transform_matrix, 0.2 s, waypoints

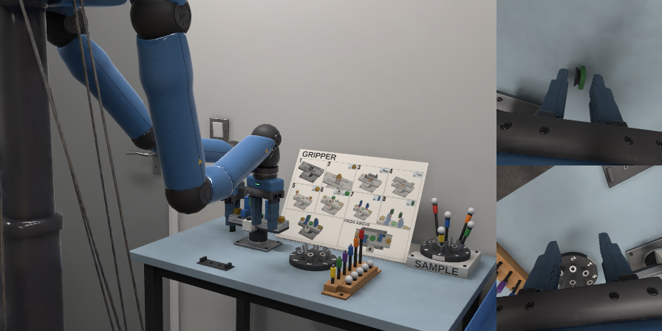R 458 -114 131, 1 1 -100, 1 100 1, 50. L 616 203 38, 0 0 -100, 89 46 0, 31. Base. Camera -533 -1157 549, 66 73 -18, 75 -66 1
right matrix: -1.000 0.013 0.010 0.458 0.013 1.000 0.007 -0.114 -0.010 0.007 -1.000 0.131; gripper: 0.050
left matrix: -0.459 0.888 -0.001 0.616 0.888 0.459 -0.002 0.203 -0.001 -0.002 -1.000 0.038; gripper: 0.031
base: 0.000 0.000 0.000

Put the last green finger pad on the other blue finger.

right matrix: -1.000 0.014 0.022 0.458 0.014 1.000 0.010 -0.114 -0.022 0.011 -1.000 0.131
left matrix: -0.459 0.888 0.000 0.616 0.888 0.459 -0.002 0.203 -0.002 -0.001 -1.000 0.039; gripper: 0.000
